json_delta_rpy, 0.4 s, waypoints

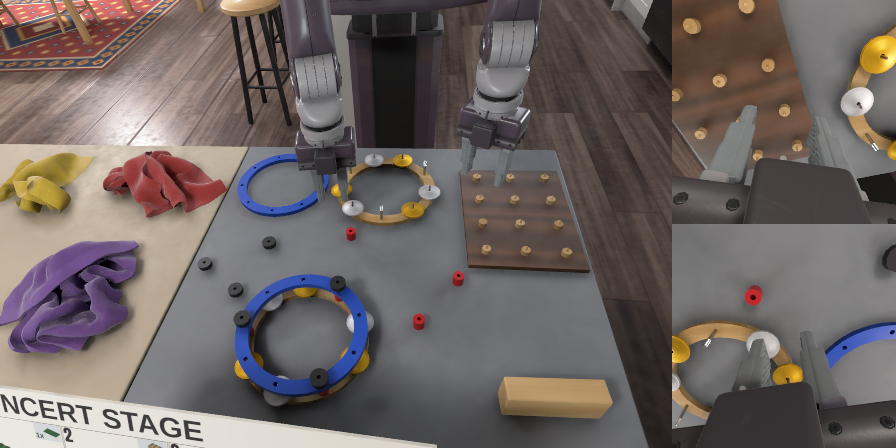R 451 -83 85, -1 0 -100, 13 -99 0, 30. L 409 179 103, 1 -1 -100, -47 -88 0, 49. Base. Camera 1015 57 592, -68 -17 -71, -14 98 -10

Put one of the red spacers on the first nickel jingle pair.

{"right": {"position": {"x": 31.7, "y": 32.0, "z": -31.5}, "rotation": {"roll": 0.5, "pitch": -0.4, "yaw": -6.5}}, "left": {"position": {"x": -1.5, "y": 15.2, "z": 3.1}, "rotation": {"roll": 0.5, "pitch": 0.6, "yaw": 3.5}}, "base": {"forward": -0.2, "left": -0.1, "turn_left": 0.0}}
